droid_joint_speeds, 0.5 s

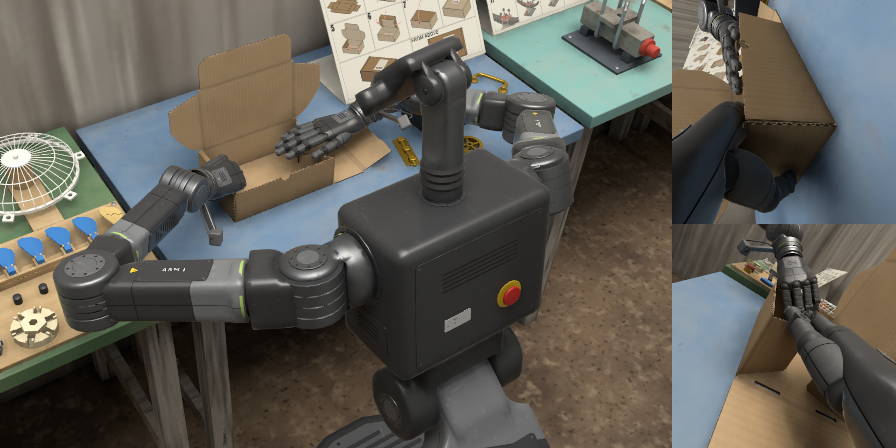R joints 75 43 -74 79 139 -57 -75, 524 -89 6, -8 50 -86, 7 87 50, 29, tips 53 104 74, 27 143 97, 4 154 102, -17 145 97, -40 123 85. L joints 88 57 -92 111 74 -25 -43, 548 130 24, 63 -8 -77, 0 99 -10, 6, tips 12 -37 122, 21 -57 123, 4 -59 123, -13 -59 122, -27 -62 109. Torso joints 172. Base. Camera -655 684 1211, 59 -41 -69, -55 -84 3

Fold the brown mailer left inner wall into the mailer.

[0.00, 0.00, 0.00, 0.00, 0.00, 0.00, 0.00, 0.68, -0.002, 0.000, 0.000, 0.000, 0.000, 0.000, 0.000, 0.000, 0.000, 0.000, 0.000, 0.000, 0.000, 0.000, 0.000, 0.02, 0.01, 0.01, 0.01, 0.02, -0.02, -0.01, 1.00, 0.001, -0.006, -0.003, -0.002, 0.007, -0.002, 0.001, 0.003, -0.001, 0.001, 0.006, -0.003, 0.000, 0.006, 0.000, 0.000, 0.000, 0.000, 0.000]
